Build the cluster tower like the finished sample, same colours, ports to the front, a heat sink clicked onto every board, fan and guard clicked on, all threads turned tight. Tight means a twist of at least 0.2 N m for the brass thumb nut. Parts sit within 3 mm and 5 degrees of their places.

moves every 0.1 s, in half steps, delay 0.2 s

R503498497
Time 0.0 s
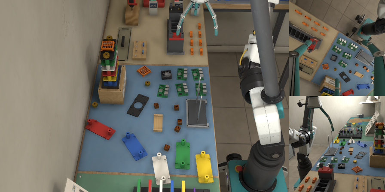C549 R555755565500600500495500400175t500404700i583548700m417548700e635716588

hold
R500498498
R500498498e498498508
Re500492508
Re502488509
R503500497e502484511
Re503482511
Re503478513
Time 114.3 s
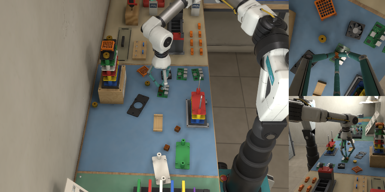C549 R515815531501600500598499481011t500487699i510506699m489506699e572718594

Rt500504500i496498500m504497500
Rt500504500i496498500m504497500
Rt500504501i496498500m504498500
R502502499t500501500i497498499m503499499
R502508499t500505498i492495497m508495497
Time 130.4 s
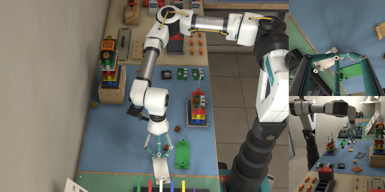C549 R509816437502598481589506545013t500487699i510506698m488507699e523724536

R520416527500502500500m509494497
R532402547500504500500i492494497
R545398562500504500500i491494497
R550400574500506500500t500508497
R553406581500506500500m510493496
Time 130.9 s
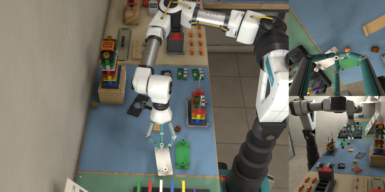C549 R513802443502598481590507544013t500487699i510506698m489507699e525716541

R556412583500506500500
R557414586500506498500i491493497
R559418588502508499500
R560420591502508499500e576466593
R562426591502508499500e584470594
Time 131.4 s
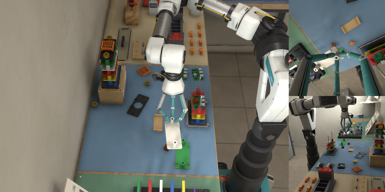C549 R524783460500598481592508540012t500487699i510506699m488507699e535706560

R564428592500508500500e595478593
R566432594500508498500e603490595
R565436596500506498500e611498593
R566440600500506498500
R568446601502506499500
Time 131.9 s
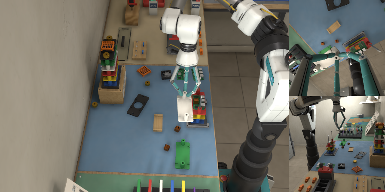C549 R538768481499598481594508534012t500487699i510506699m488507699e554700579

R568460601502506500500
R567480598502504500500
R556504583500504498500
R540524557
R522530528
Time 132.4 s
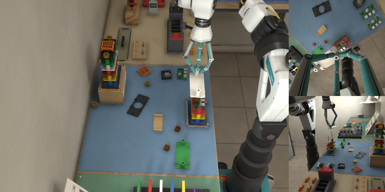C549 R551759503498598481595508530012t500487699i510506699m488507699e580704596

hold
hold
R503500497502500500500
hold
hold
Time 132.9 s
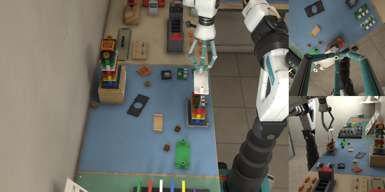C549 R555763508499598481595507529012t500487699i510506699m488507699e592710601

R501506496
R501516496499498498500
R501524496
R500524498497498497500
R502516499
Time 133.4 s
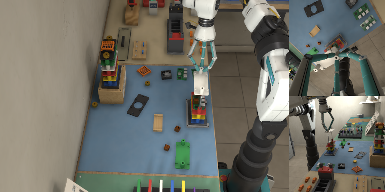C549 R555765508499598481595506530012t500487699i510506699m488507699e591710600

hold
hold
R501498496
hold
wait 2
R503498497
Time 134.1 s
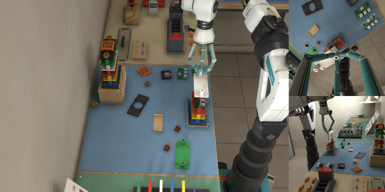C549 R555768508500598480595506530012t500487699i510506699m488507699e593712601

R503500497500498500500
R503504497
R503506497
R501512496t500508498i491492496
R503514497
R503512497
hold
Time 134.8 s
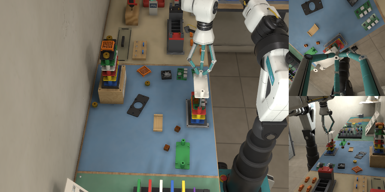C549 R555769508501598480595506531012t500487699i510506699m488507699e593712601

hold
hold
hold
R500500498500502500500
R500504498
R501508496
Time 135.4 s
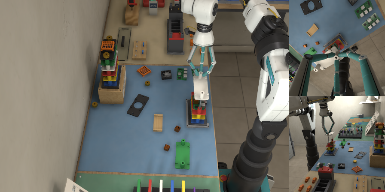C549 R556771508501598480595506531012t500487699i510505699m489506699e593713601

R503510497
R503512497
hold
hold
R501500496
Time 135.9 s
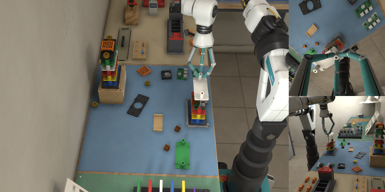C549 R556774508501598480595506530012t500487699i510505699m489506699e593713601

hold
hold
hold
R503494497
R503488497500502500500
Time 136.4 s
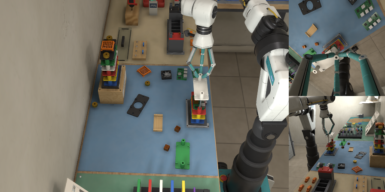C549 R555774508501598480595506530012t500487699i510505699m489506699e593713601

R501486496
R501486496
hold
hold
R502496499
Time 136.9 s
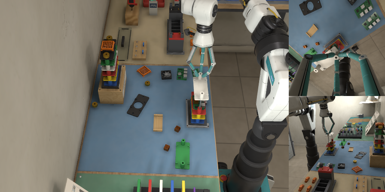C549 R555772508500598480595506529012t500487699i510505699m489506699e593713601

hold
Rt500509497i491494497m509493496
hold
R503498497
R503498497500502500500
R503500497
R503500497500504500500
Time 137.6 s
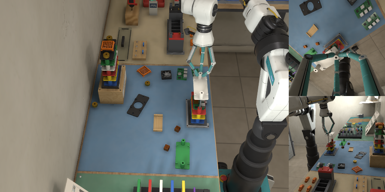C549 R555772508500598480595506529012t500487699i510505699m489506699e593713601

R503502497
R502502499
R502506499
R500508498
R501508496
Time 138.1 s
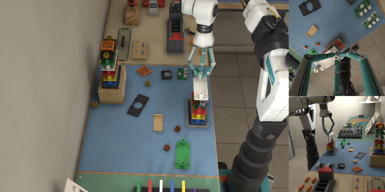C549 R556773508500598480596505527012t500487699i510505699m489506699e593713601

R501504496500502502500
hold
hold
hold
R503510497
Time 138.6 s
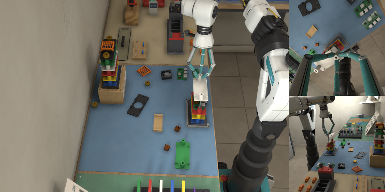C549 R555774508500598479596506527012t500487699i510505699m489506699e594714601

R503526497
R502542499
R502550499
R503552497
R503548497
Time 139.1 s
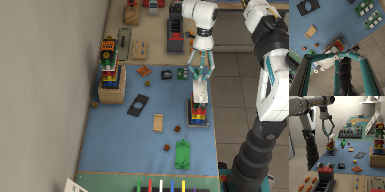C549 R555778508499598479596506526012t500487699i511505699m489506699e594715602

R503538497
R502530499e512502503
hold
hold
Ri491493496m508492496
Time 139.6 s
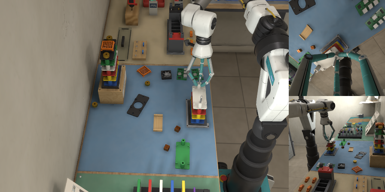C549 R556788508500598479596506527012t500487699i510505699m489506699e595717602

hold
hold
Rt500505498i496497498m504496498
Rt500501500i500500501m501500500
R501498496500500500500t500499500i501501500m499501500
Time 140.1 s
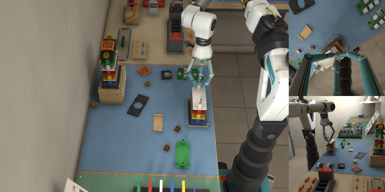C549 R556789508499598480596506527012t500487699i510505699m488506699e595717602

Rt500498500i501501500m499501500
Rt500498500i502501500m498501500
Rt500497500i502501500m498501500
R502498499t500495500i506503500m496502500
Ri505503500m496502500
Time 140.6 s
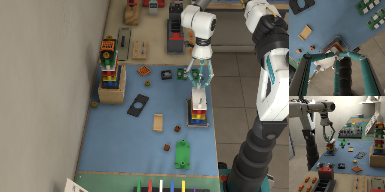C549 R555789508500598479596506527018t500484699i513507699m486508699e595717602

Ri504503500m497502500
Rt500499500
hold
hold
R503478497
R503454497
